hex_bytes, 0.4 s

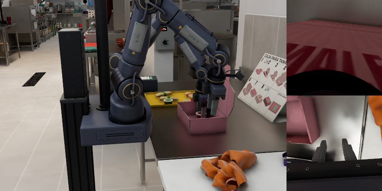R 257 404 1166, -3 97 26, 12 26 -96, 35. L 275 543 1483, -1 99 12, 12 12 -99, 58. Base. Camera 1366, -1 28 96, 100 2 0

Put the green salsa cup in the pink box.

800800800800800800AE28067FA768800800800629800800800
